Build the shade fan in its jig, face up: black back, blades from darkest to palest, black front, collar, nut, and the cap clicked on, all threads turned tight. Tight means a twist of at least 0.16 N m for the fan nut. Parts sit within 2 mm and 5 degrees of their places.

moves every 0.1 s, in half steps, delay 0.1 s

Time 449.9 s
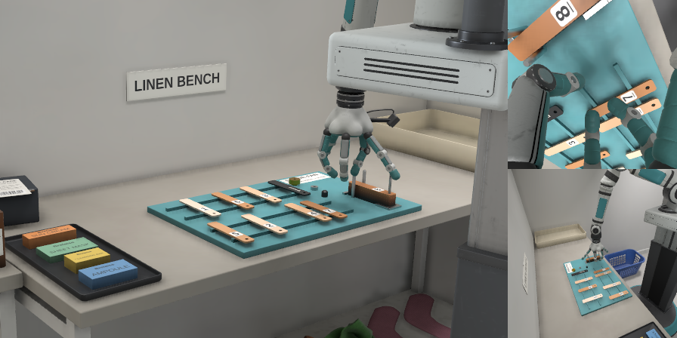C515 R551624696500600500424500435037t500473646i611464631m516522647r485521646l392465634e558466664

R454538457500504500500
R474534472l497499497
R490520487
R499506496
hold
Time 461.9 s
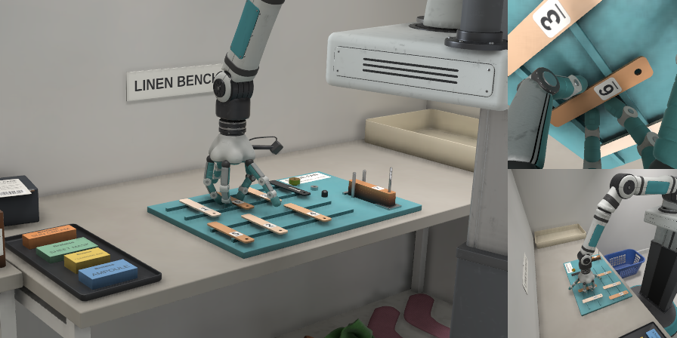C515 R492639698500600500423500437027t500478646i612464629m512517647r488517647l390465632e526490655

Rm497496500r503495500
Rm497496500r503495500
Rm497496500r503495500
Rm497496500r504495499
Rm497495500r502498499
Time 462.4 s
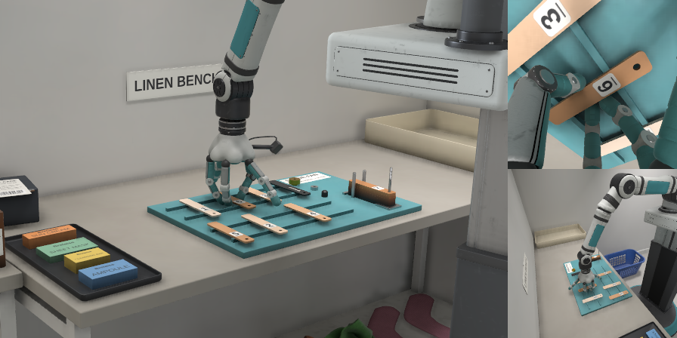C515 R491639698500600500423500437022t500474647i612464629m509512647r491513648l390464632e526490655

Rm498497500
Rt500505498i500500501m498497497r503496497l498499498
Rt500509496i498501502m497495496r505493496l501500501
R503496500t500513494i494502505m496492494r506491494l504501504
R506474501i494502505r505491495l506502505
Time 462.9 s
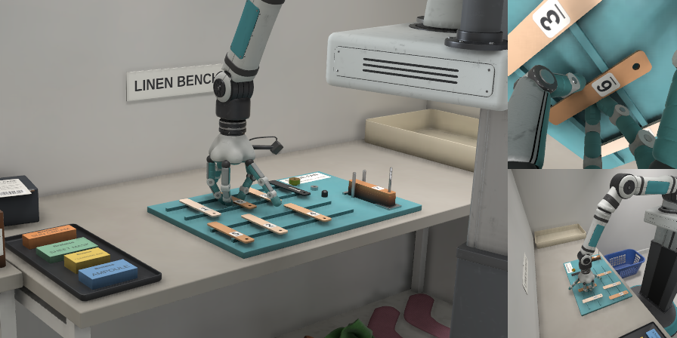C515 R492639698500600500423500437018t500475646i612464630m507511646r493511647l390464632e526490655

R517454502t500511495i494502505l507502506
R546446508i494502505l506502505
R578452513i494502505r503492496l505502504
R593460517i494502504
R599466518i493502504
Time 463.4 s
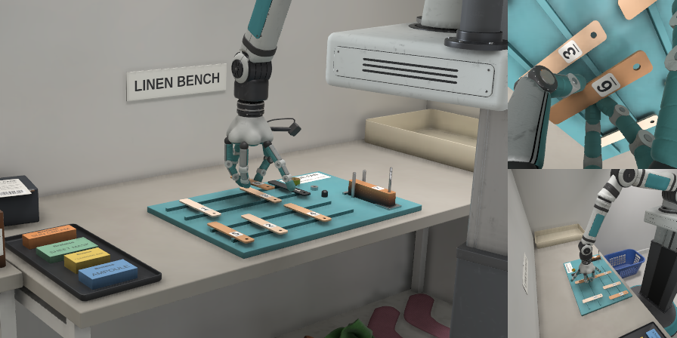C515 R506627701500600500423500437017t500475646i602467638m507510646r493511646l399467639e535476658

R601466516i493502504
R601466516i493502504m497492496
R601468516i494502504r503491496
R600468519i494502503
R602472518500502500500
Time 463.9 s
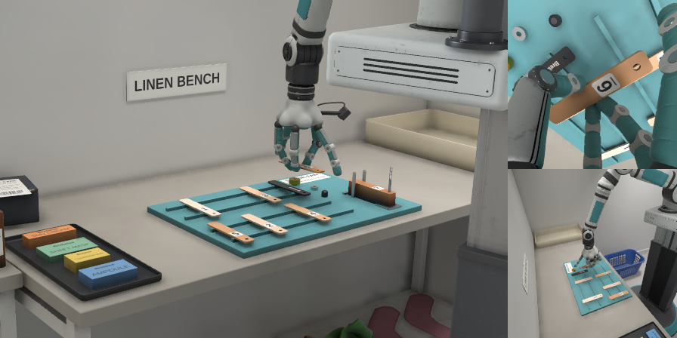C515 R531619705500600500423500437017t500475646i593470643m507510646r493510647l400468640e548467661

R602476515
R603484517
R602492518
R599498518
R591500514
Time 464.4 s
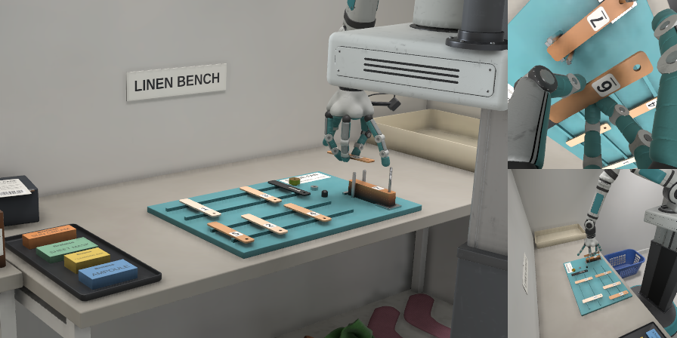C515 R559615711499600500422499437017t500475646i590471645m507510646r493510647l400468640e566462664

R567508509i499500500m498492495r502491495
R538514504
R514510502
hold
R500498497
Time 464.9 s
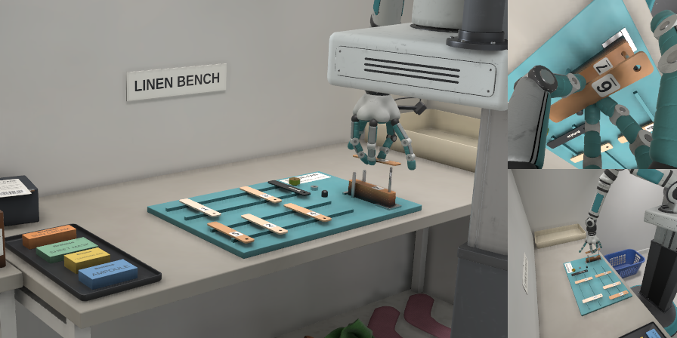C515 R571617713499600500422499437017t500475646i589471645m507510646r493510647l400468640e575464666

hold
Rm499492497r501491496
hold
hold
R499498496
hold
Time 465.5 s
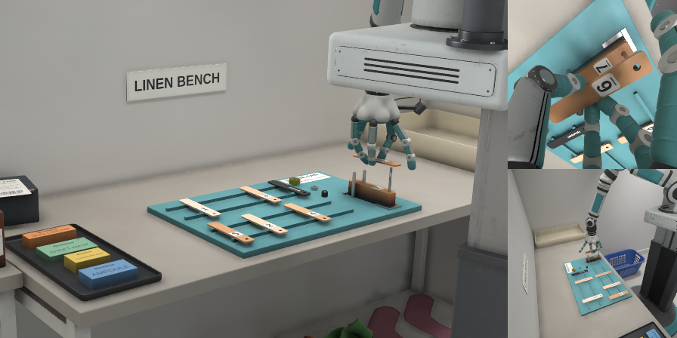C515 R571617713500600500422500437017t500475646i589471645m508510646r492510647l400468640e575464666

hold
hold
R495498496
R490500493
hold
R498498497
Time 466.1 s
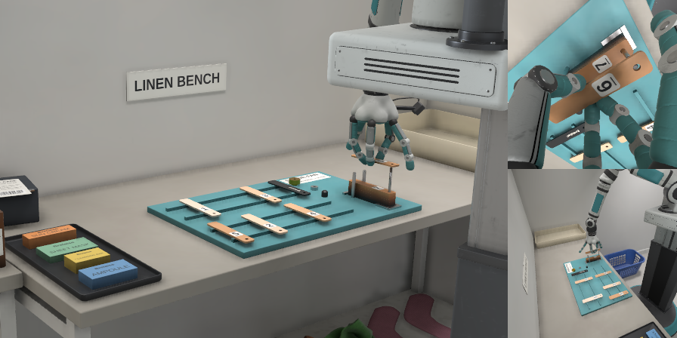C515 R570618712500600500422500437017t500475646i589471645m508510646r492510647l400468640e574464666

hold
hold
R500500497
R500502497
R500508497
R502510499t500512494m499492496r500491496
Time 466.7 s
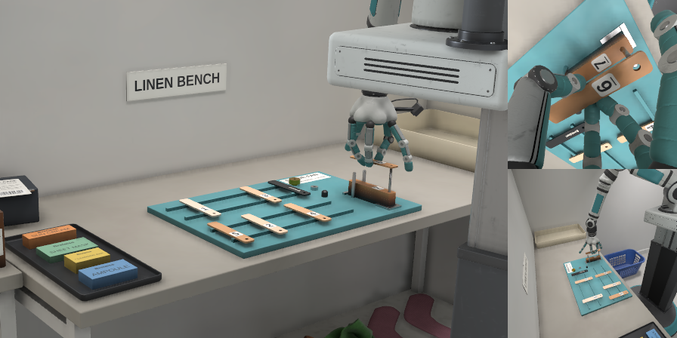C515 R570619712500600500422500437017t500475646i589471645m508510646r492510647l400468640e574465666

R502506499
hold
hold
R500512497
R500526497502498499500
